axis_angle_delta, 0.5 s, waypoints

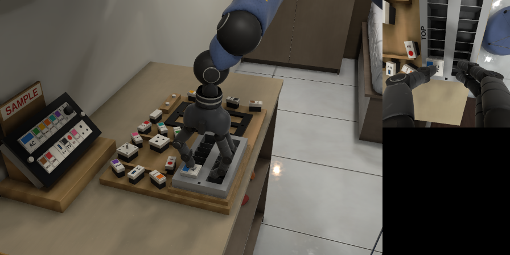R 705 107 92, 6 -1 -100, -99 13 -6, 45, tips 0 -33 174, 15 34 178, -15 34 178. Base. Camera 587 877 697, 16 -83 -54, -98 -18 -1

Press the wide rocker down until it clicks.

position: -0.6 0.0 -0.1; rotation: 0.09 1.00 0.03 4.1; gripper: 5.0; thumb: 0.0 -0.4 0.5; index: 0.0 0.0 0.0; middle: 0.0 0.0 0.0
base: 0.0 0.1 0.0
